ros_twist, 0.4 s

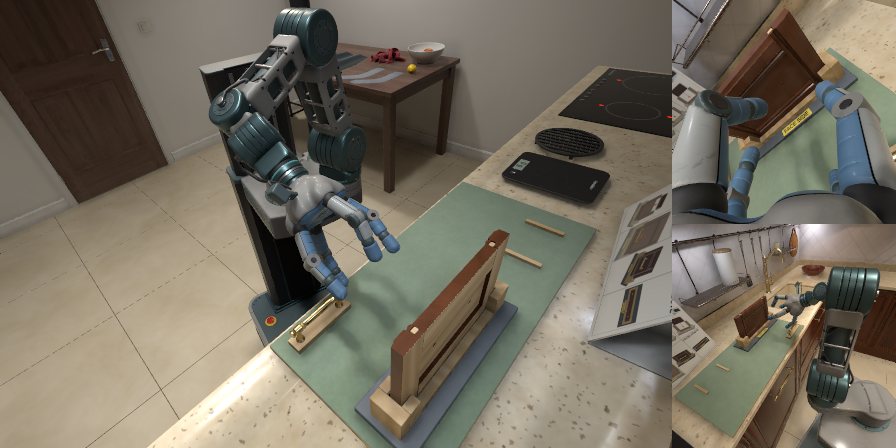R 579 -84 1118, 83 22 -51, -50 -13 -86, 116, tips 0 -37 157, 60 0 166, 0 98 152, -59 0 165. Base. Camera 899 -276 1500, -70 34 -63, 50 86 -9

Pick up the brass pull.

twist: {linear: {x: -0.155, y: -0.131, z: -0.135}, angular: {x: -0.18, y: 0.70, z: 0.01}}
gripper: {position: 0.127}
thumb: {thumb_x: 0.000, thumb_y: 0.000, thumb_z: 0.000}
index: {index_x: -0.042, index_y: 0.000, index_z: -0.005}
middle: {middle_x: 0.000, middle_y: 0.019, middle_z: -0.009}
ring: {ring_x: 0.034, ring_y: 0.000, ring_z: -0.007}
cmd_vel: {linear: {x: 0.000, y: 0.000}, angular: {z: 0.000}}
